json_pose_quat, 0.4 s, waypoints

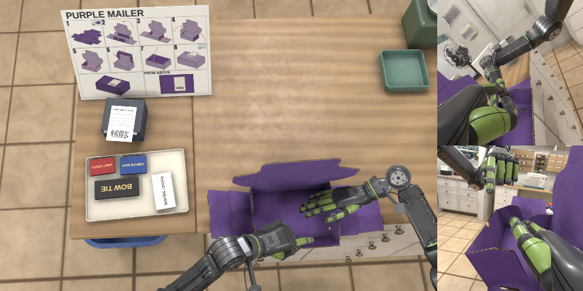R 429 -86 935, -50 35 -79, 17 94 30, 30, tips 55 104 74, 27 144 97, 4 154 102, -17 142 102, -40 122 87. L 363 70 1023, 9 -30 -95, -29 90 -32, 0, tips 33 -80 95, 29 -113 120, 5 -39 69, -10 -36 64, -23 -37 58. Base. Camera 157 265 2286, 37 -3 -93, -7 -100 0
{"right": {"position": [0.429, -0.086, 0.935], "rotation": [0.272, -0.039, -0.946, -0.171], "gripper": 0.030, "thumb": [0.055, 0.104, 0.074], "index": [0.027, 0.144, 0.097], "middle": [0.004, 0.154, 0.102], "ring": [-0.017, 0.142, 0.102], "little": [-0.040, 0.122, 0.087]}, "left": {"position": [0.363, 0.070, 1.023], "rotation": [0.022, -0.152, 0.975, -0.158], "gripper": 0.000, "thumb": [0.033, -0.080, 0.095], "index": [0.029, -0.113, 0.120], "middle": [0.005, -0.039, 0.069], "ring": [-0.010, -0.036, 0.064], "little": [-0.023, -0.037, 0.058]}, "base": [0.000, 0.000, 0.000]}

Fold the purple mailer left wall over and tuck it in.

{"right": {"position": [0.429, -0.087, 0.932], "rotation": [0.279, -0.042, -0.944, -0.170], "thumb": [0.056, 0.104, 0.073], "index": [0.027, 0.143, 0.097], "middle": [0.004, 0.153, 0.102], "ring": [-0.018, 0.145, 0.097], "little": [-0.040, 0.122, 0.086]}, "left": {"position": [0.339, 0.052, 0.990], "rotation": [0.025, -0.137, 0.972, -0.187], "thumb": [0.033, -0.078, 0.095], "index": [0.029, -0.110, 0.121], "middle": [0.005, -0.040, 0.064], "ring": [-0.010, -0.037, 0.059], "little": [-0.022, -0.038, 0.055]}}
